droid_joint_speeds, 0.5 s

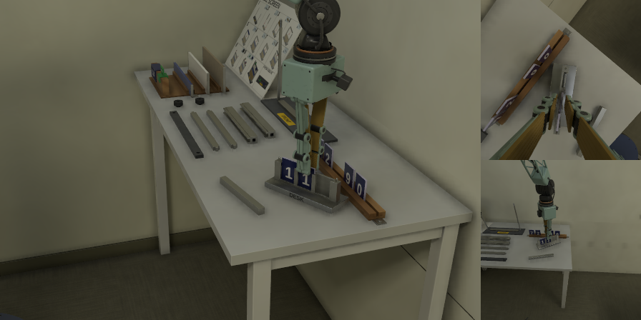R joints 18 57 84 0 38 -138, 885 -272 888, 0 0 -100, -86 -51 0, 20. Torso joints 228. Camera 360 -1390 1485, 28 86 -44, 95 -31 0

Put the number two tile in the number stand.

[-0.08, -0.03, -0.13, 0.00, 0.15, 0.37, 0.89, 0.000]
